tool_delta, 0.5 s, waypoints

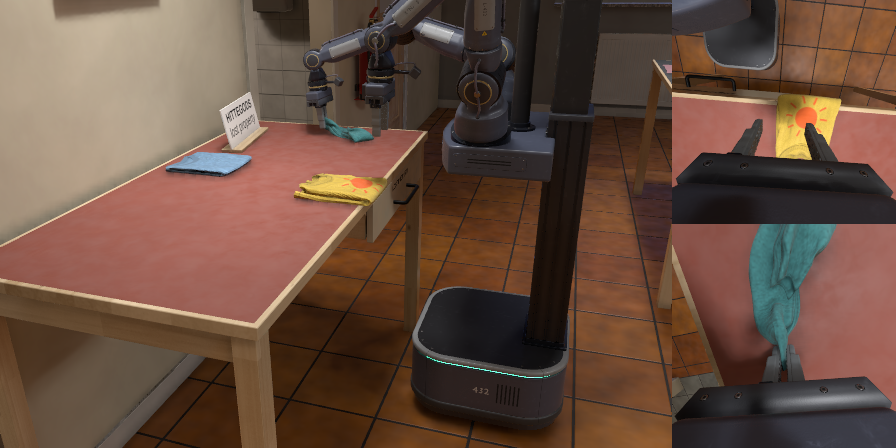R -55 529 2178, 11 99 -5, -44 0 -90, 7. L 105 401 1596, 0 100 0, -34 0 -94, 60. Base. Camera 1364, -1 38 92, 100 2 0

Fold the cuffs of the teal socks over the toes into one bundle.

R529504472500476511499 L500500500 B500500500
